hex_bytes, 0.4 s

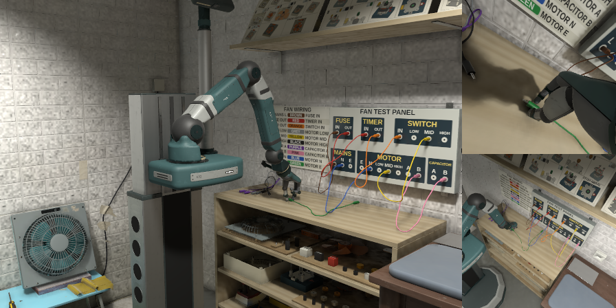R 257 442 1787, -7 99 12, 89 0 46, 7, tips 15 30 125, 16 61 125, 6 43 74. Base. Camera 457, 0 14 99, 100 1 0

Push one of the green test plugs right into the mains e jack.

800800800800800800FFF80C82F7F780E7CC802800800800800800800
